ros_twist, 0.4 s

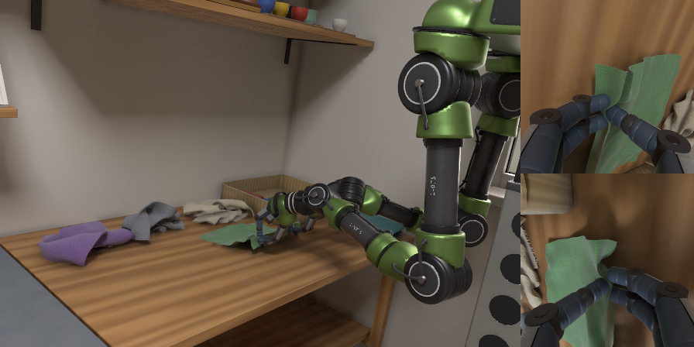R 508 35 50, 50 0 -86, -86 -9 -50, 0, tips 0 -7 143, 12 9 145, -12 7 145. L 501 183 51, 50 0 -86, 85 15 50, 0, tips 0 7 143, 12 -6 145, -12 -5 145. Base. Camera -283 1156 533, 63 -74 -23, -74 -66 13

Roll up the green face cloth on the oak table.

right_twist: {linear: {x: -0.037, y: 0.000, z: 0.000}, angular: {x: 0.05, y: -0.36, z: -0.07}}
right_gripper: {position: 0.000}
right_thumb: {thumb_x: 0.000, thumb_y: 0.000, thumb_z: 0.000}
right_index: {index_x: 0.000, index_y: 0.000, index_z: 0.000}
right_middle: {middle_x: 0.000, middle_y: 0.000, middle_z: 0.000}
left_twist: {linear: {x: -0.023, y: -0.002, z: 0.000}, angular: {x: 0.04, y: -0.37, z: -0.06}}
left_gripper: {position: 0.000}
left_thumb: {thumb_x: 0.000, thumb_y: 0.000, thumb_z: 0.000}
left_index: {index_x: 0.000, index_y: 0.000, index_z: 0.000}
left_middle: {middle_x: 0.000, middle_y: 0.000, middle_z: 0.000}
cmd_vel: {linear: {x: 0.000, y: 0.000}, angular: {z: 0.000}}
